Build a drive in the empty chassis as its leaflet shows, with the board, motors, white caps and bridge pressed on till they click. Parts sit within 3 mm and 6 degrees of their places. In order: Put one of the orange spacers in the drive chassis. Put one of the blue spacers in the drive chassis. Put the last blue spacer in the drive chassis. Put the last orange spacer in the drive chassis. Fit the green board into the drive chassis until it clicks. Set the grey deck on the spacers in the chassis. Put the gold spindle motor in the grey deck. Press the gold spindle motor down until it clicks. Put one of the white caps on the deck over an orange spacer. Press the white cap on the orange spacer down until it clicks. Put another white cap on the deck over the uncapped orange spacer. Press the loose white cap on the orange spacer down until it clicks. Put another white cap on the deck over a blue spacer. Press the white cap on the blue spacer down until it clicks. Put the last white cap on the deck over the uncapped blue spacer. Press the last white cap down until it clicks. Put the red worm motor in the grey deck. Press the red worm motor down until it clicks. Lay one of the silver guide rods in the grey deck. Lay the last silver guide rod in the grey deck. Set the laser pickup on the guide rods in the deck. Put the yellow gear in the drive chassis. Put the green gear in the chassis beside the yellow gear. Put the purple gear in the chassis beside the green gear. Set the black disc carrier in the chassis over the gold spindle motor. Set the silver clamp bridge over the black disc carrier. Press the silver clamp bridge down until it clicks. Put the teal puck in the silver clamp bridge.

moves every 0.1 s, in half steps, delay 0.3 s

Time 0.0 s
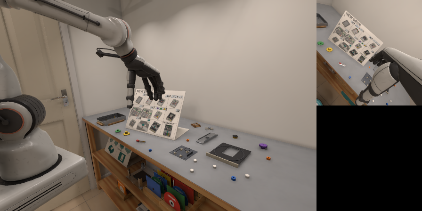C513 R480535423500600501554500584136t521485675i530648677m506649678r482650673l460647646e373443360

hold
Ri499500500m500498500
Ri497500500m500473498r500485502l500497502
Ri494500500m501437479r501441491l502469509
Ri493500499m502424446r502417458l509424494
Rm503448440r503433425l510416454
Rm502480459r502472437l506449436
Rm501496485r501496469l501488453
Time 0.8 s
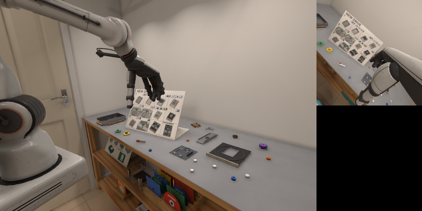C513 R480535423500600501554500584125t521485675i526648677m506614673r482623674l461636651e373443360

R500500500m500499492r501500493l500502480
Ri500501500m500500494r500500497l501502492
R506498499t500506501i500496500r500500498
R515498497t500511501i500490500
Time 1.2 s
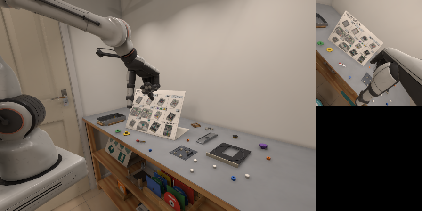C513 R480535423500600501555500584097t521484675i522643678m509562612r485557597l469554593e373443360

R528500494502502499500t500514501i500488500
R541500491502504499500t500513500i500489500
R557500487502506499500t500512500i500488500
R569502486502506499500t500512500i500489500
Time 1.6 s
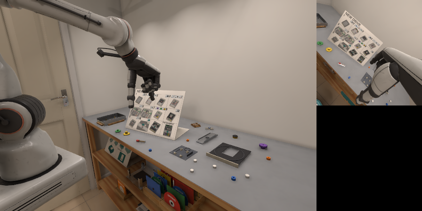C513 R481535423499600501554500584087t522491676i522637678m509562606r486557594l470556585e374443361

R575504485503506497500t500512500i500489500
R577504485503508497500t500511500i500488494
R575504485503508497500t500509498i500488488
R577504485503508495500t500509492i501489480
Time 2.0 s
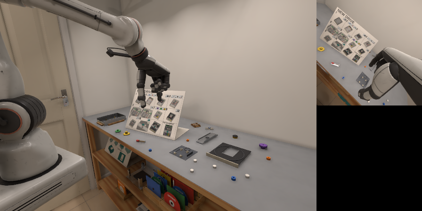C513 R493535421500600503557498582063t522508677i522621678m509562606r486557594l470556585e383441364

R575506485501506494500t500510485i502490485
R575506485501506494500t500506488i502490492
R574508485503508495500t500504490i501490498
R575508485503508495500t502508492i501495500
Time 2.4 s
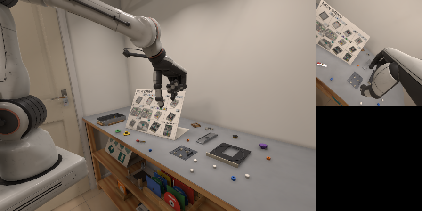C513 R510537418502600505562495579040t522522674i522604664m509562606r486557594l470556585e397441367

R575510485503508495500t502512494i500496500
R575510487503506495500i500498500
R573510486503506495500t501507499
R573512486501508494500t500503500
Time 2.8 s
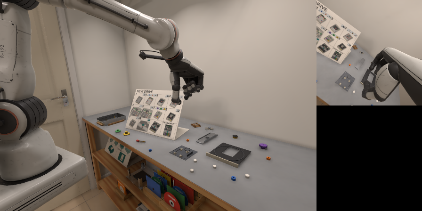C513 R527538415504600507565493575025t523531658i524593656m509562605r486557594l470556585e410443369

R573514486501508494500
R573514486503506495500t500499499i500497499
R573514486503506495500t501505497i502492497m500500497r500501497l500500497
R573516486503508495500t500502499i500497499m500500499r500500499l500500499
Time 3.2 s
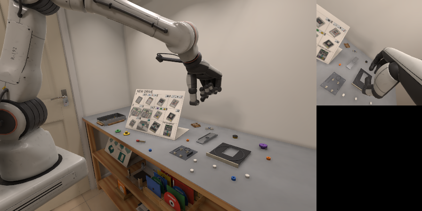C513 R543541413506599508569490572013t524542655i524591657m509562605r486557594l470556585e424447370

R571516488502508492500t500500501i499502501m500500501r500500501l500500501
R571518486502508492500
R571520488503506495500
R571524488503506495500i500501500
